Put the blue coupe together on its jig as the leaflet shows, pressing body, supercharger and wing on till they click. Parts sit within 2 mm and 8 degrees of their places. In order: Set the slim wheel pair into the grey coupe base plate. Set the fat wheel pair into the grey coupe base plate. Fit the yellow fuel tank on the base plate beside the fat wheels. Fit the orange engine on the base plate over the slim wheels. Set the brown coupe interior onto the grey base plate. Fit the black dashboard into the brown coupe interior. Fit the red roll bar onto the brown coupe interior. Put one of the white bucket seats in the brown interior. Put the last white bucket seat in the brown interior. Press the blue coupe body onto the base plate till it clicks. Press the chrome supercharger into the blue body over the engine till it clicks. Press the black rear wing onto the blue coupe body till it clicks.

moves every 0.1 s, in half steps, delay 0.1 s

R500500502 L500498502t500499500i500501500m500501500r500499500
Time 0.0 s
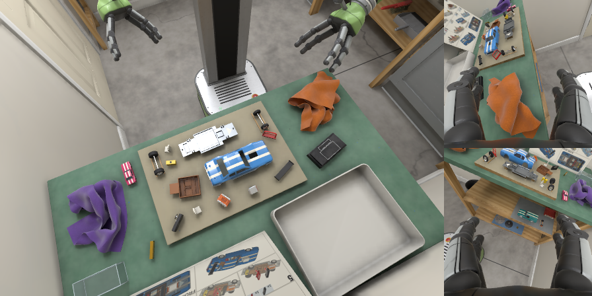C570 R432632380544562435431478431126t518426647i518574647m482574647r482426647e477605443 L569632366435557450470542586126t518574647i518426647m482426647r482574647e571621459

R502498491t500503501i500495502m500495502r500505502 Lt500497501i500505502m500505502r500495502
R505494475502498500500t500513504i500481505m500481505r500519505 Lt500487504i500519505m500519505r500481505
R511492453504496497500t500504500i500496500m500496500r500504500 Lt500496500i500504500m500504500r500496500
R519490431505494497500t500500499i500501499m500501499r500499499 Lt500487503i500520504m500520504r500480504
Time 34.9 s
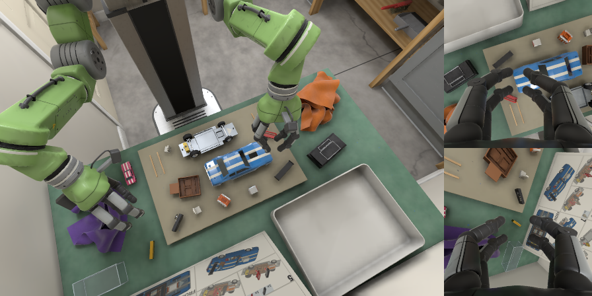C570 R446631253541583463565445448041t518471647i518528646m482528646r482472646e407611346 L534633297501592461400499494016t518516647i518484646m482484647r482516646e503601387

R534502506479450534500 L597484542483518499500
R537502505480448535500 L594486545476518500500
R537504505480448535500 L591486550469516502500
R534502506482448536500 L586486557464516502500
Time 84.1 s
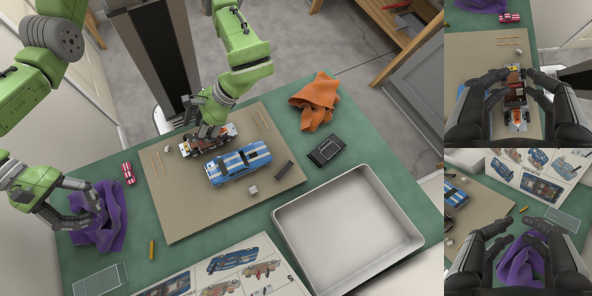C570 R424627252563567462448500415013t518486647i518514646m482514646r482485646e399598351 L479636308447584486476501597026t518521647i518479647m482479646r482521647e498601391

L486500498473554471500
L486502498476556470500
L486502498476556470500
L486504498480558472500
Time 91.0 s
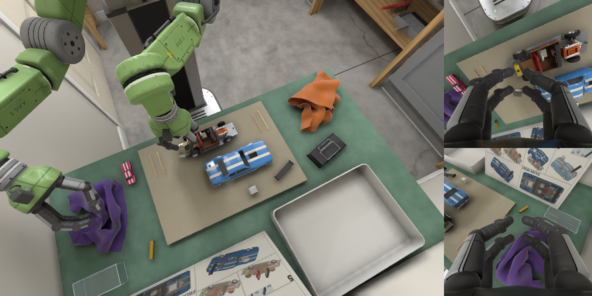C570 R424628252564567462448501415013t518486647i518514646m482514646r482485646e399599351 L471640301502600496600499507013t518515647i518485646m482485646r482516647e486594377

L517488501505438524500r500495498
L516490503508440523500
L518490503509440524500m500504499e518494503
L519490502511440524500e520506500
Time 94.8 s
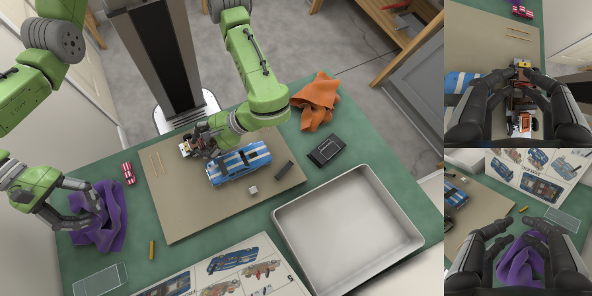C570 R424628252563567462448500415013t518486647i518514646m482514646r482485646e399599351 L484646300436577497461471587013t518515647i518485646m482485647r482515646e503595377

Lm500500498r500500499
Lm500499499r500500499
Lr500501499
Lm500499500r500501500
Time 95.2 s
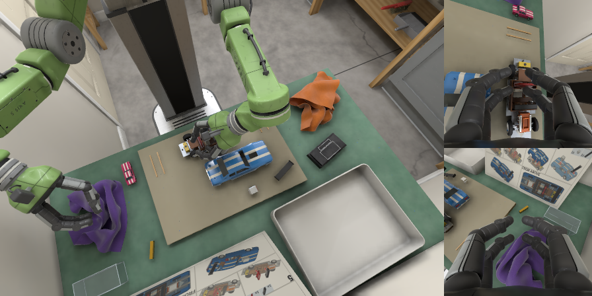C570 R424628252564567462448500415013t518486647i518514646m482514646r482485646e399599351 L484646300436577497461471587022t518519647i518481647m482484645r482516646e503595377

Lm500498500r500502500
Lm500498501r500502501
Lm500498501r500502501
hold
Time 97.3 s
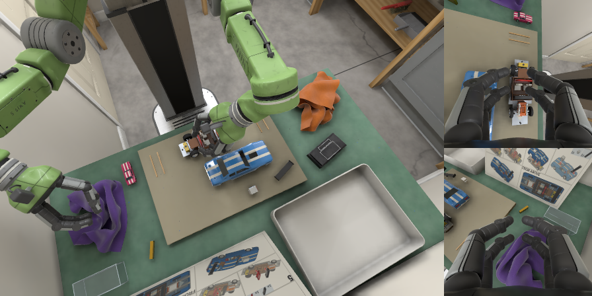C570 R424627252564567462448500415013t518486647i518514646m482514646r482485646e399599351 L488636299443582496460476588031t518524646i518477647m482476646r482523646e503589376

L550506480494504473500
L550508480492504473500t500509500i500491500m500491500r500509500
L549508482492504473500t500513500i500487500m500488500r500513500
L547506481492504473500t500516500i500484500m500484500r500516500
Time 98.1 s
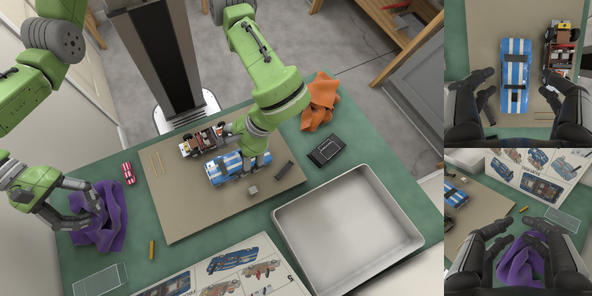C570 R424628252563567462448500415013t518486647i518514646m482514646r482485646e399599351 L509641290475596491460498592082t518549647i518451647m482451647r482549647e505591369

hold
hold
hold
hold
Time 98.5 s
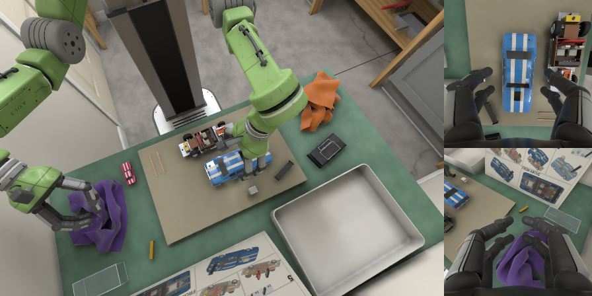C570 R424628252564567462448500415013t518486647i518514646m482514646r482485646e399599351 L510642289478597490460500592086t518551647i518449647m482449647r482551647e505592369

hold
L501516503500502500500
L500532504500504500500
L500542504
Re501498498 L501546503e502528501
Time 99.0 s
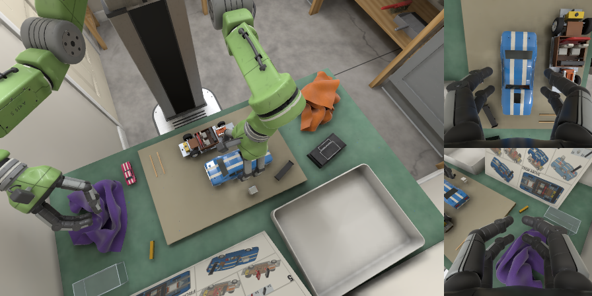C570 R424628252563567462448500415013t518486647i518514646m482514646r482485646e399599351 L510646289478597491461500592086t518551647i518449647m482449647r482551647e505594369

L501544503
L501536503
L501518503
hold
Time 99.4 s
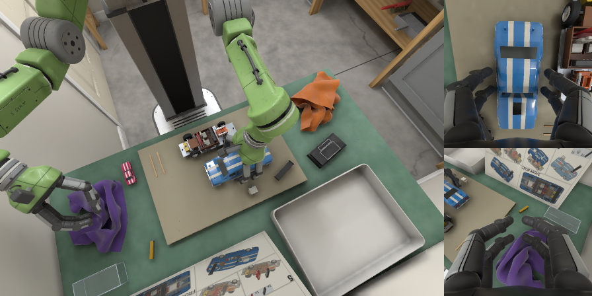C570 R424627252563567462448500415013t518486647i518514646m482514646r482485646e399599351 L510655289478597491461500592086t518551647i518449647m482449647r482551647e505598370

hold
Lt500495500i500502500m500503500r500497500
L499500502t500492500i500508500m500508500r500491500
Lt500494500i500511500m500511500r500489500
Lt500493500i500505500m500505500r500495500
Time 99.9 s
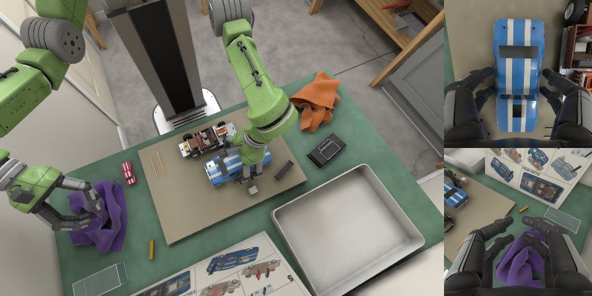C570 R424628252564567462448500415013t518486647i518514646m482514646r482485646e399599351 L510656289478597491461500592079t518547647i518451647m482452647r482548647e504599370

Lt500504500i500501500m500501500r500499500
Lt500487499i500525496m500525496r500474496
Lt500469493i500549484m500549484r500451484
Lt500456486i500561471m500562471r500437470
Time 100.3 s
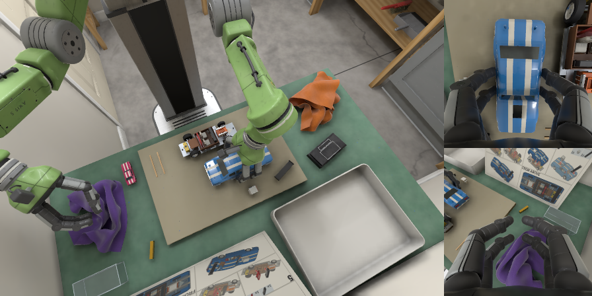C570 R424628252563567462448500415013t518486647i518514646m482514646r482485646e399599351 L510656289478597491461500592068t518543646i518459646m482458646r482543646e504599370

Lt500459487i500558474m500558474r500439472
Lt500463489i500554478m500554478r500444477
Lt500467492i500549483m500549483r500449482
Lt500471494i500545486m500546486r500453485
Lt500473495i500542488m500543488r500456487
L501494503t500475495i500540489m500540489r500458488
L500478504t500476496i500539490r500459489
L498456506
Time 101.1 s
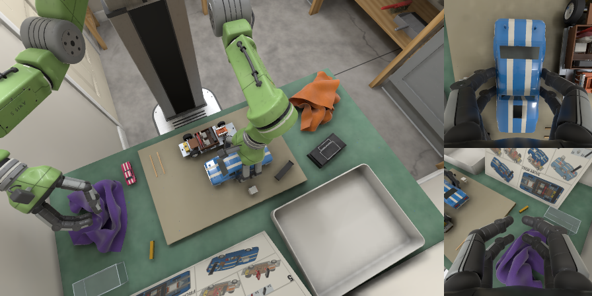C570 R424628252563567462448500415013t518486647i518514646m482514646r482485646e399599351 L510654289478597491461500592069t518543646i518458646m482458646r482543646e504598370

L486436513t500475495i500539489r500458488
L471426527t500474495i500540489m500541489r500457488
L450440546
L432462558502498501500
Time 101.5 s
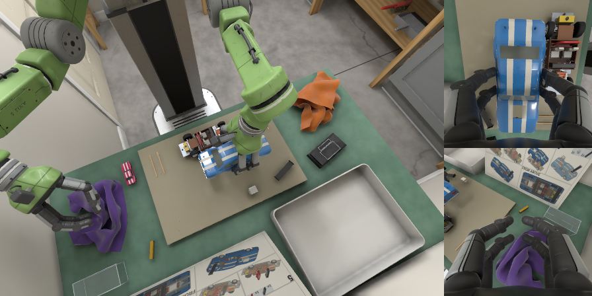C570 R424628252564567462448501415013t518486647i518514646m482514646r482485646e399599351 L504641295478597490461501592069t518543646i518458646m482458646r482543646e501594376

L424484565
L427496564502498501500
L444508550
L465514531
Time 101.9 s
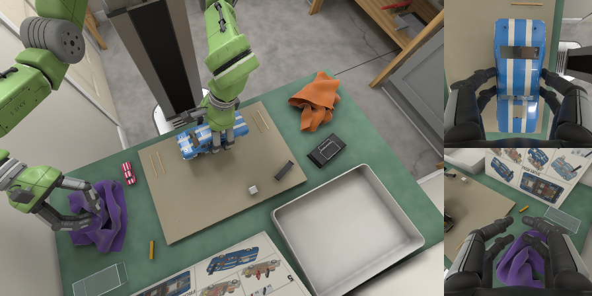C570 R424627253564567462448501415013t518486647i518514646m482514646r482485646e399599351 L490639306479597490459501591069t518543646i518458646m482458646r482543646e496594386

L485510515
hold
L499498502502500501500
hold
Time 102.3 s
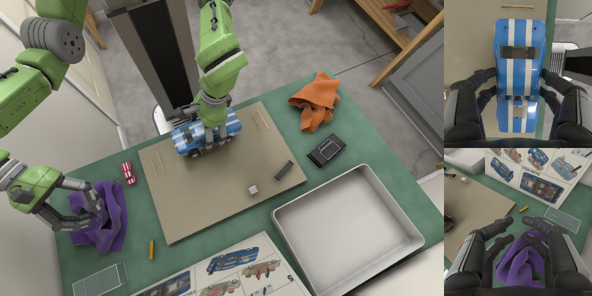C570 R424628252563567462448501415013t518486647i518514646m482514646r482485646e399599351 L487641308479597491459500591069t518543646i518458646m482458646r482543646e495595390

hold
hold
L501510503
Re501498498 L501522503e500518500
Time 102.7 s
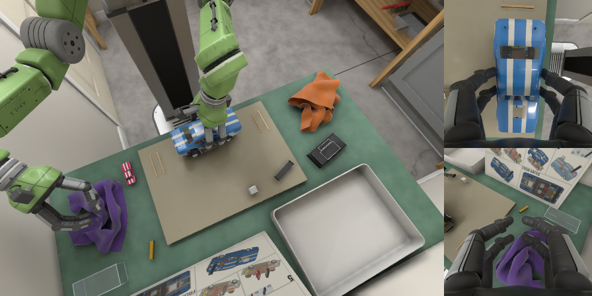C570 R424627252564567462448500415013t518486647i518514646m482514646r482485646e399599351 L487641308479597491459499591069t518543646i518458646m482458646r482543646e495595390

L501528503
L501530503
L501528503
L500526504
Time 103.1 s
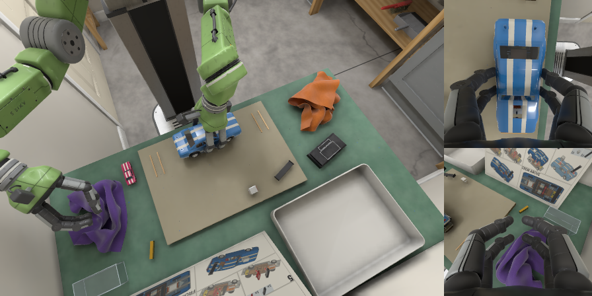C570 R424628252563567462448500415013t518486647i518514646m482514646r482485646e399599351 L487648308478597491459499591069t518543646i518458646m482458646r482543646e495599390

L500520504
L501514503
L501508503
hold
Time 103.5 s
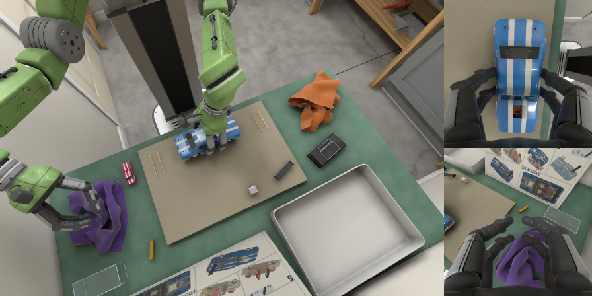C570 R424628252564567462448500415013t518486647i518514646m482514646r482485646e399599351 L487652308479597491459499591069t518543646i518458646m482458646r482543646e495601390

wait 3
L501506503
L501512503
L500516504
L500520504
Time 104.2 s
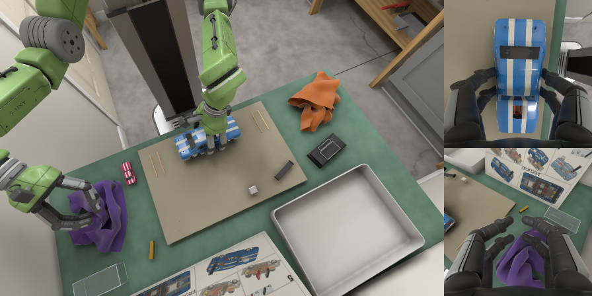C570 R424627253564567461448500415013t518486647i518514646m482514646r482485646e399599351 L487652308478597490459500591069t518543646i518458646m482458646r482543646e495601390

L501524503
L500528504
Le498518499
hold
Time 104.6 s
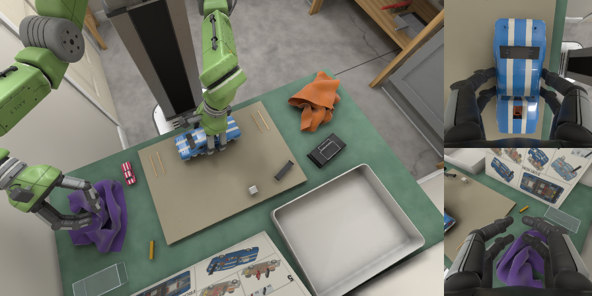C570 R424627253564567461448500415013t518486647i518514646m482514646r482485646e399599351 L487653308478597490459500591069t519543646i518458646m482458646r482543646e495601390

L500520504t500475496m500540490r500459489
L500512504
L500504504
L500500504
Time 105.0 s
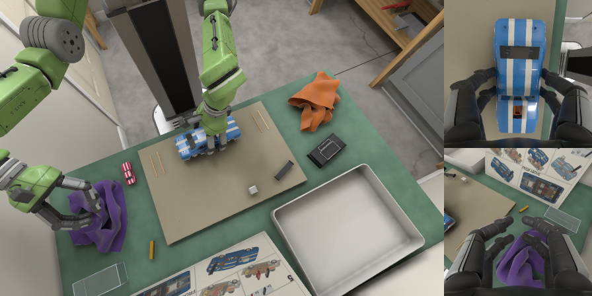C570 R424628253564567462448500415013t518486647i518514646m482514646r482485646e399599351 L487653308478597491459500591069t519543646i518458646m482458646r482543646e495602390

L500498504
Lt500474495m500541489r500457488
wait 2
Lt500480497i500532493m500532493r500467493
Lt500493499i500511499m500511499r500488499
L500500504t500501500i500499500m500499500r500501500
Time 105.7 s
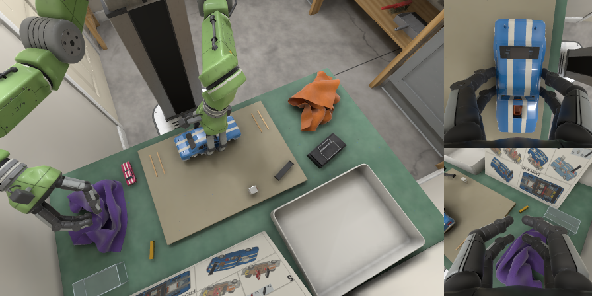C570 R424627252564567462448500415013t518486647i518514646m482514646r482485646e399599351 L487652308479597491459500591072t518544646i518456646m482456646r482544646e495601391

Lt500501500i500499500m500499500r500501500
Lt500502500i500499500m500499500r500502500
Lt500502500i500499500m500499500r500502500
Lt500505500i500495500m500495500r500505500
Lt500506500i500493500m500493500r500506500
Lt500504500m500495500
Li500498500
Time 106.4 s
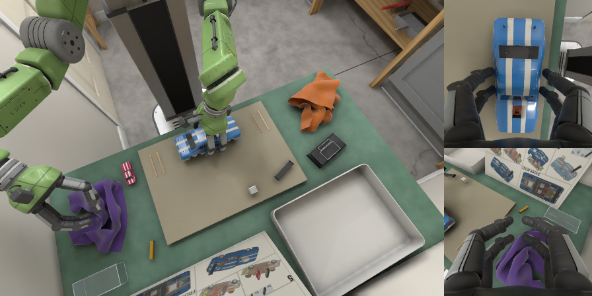C570 R424628252564567462448500415013t518486647i518514646m482514646r482485646e399599351 L487653309479597491459499591082t518549646i518451646m482451646r482549647e495601391

hold
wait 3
R519500506500494500500t500498500i500502500m500502500r500499500 L499480502
R542502509500488500500t500497500i500503500m500503500r500497500e503498497 L502458501500498500500e501490494
R564508513502482501500t500495500i500505500m500505500r500495500e506496496 L515438500498494499500e505492489
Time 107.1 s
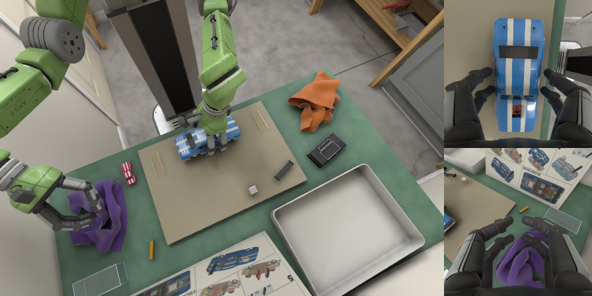C570 R426628253564567463449501414014t518485647i518515646m482515646r482485646e399599351 L487651309478597491459499591086t518551646i518449646m482449646r482551646e495601391

R585510515504476502500t500497500i500503500m500503500r500497500e508494492 L533428499498490499500e507494488
R598512516504470502500t500496500i500505500m500505500r500496500e509494489 L561442496494482498500e515496491
R602512516502468501500 L586464492492474499500
R601514518503470499500 L599480493491470500500
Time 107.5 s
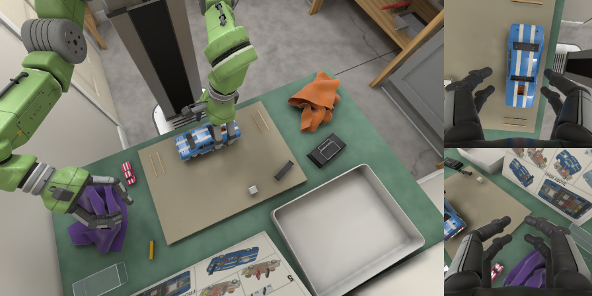C570 R443630256569568475465502406023t518480647i518519646m482519646r482481646e402598348 L494638308480597487452502588086t518551646i518449646m482449646r482551646e497600389

R601514518501470498500i500501500 L603484494491470500500
R599514517502470496500 L603488499491468500500
R599512517501470494500 L603488503490468502500
R599512517501472494500 L603486508487468505500
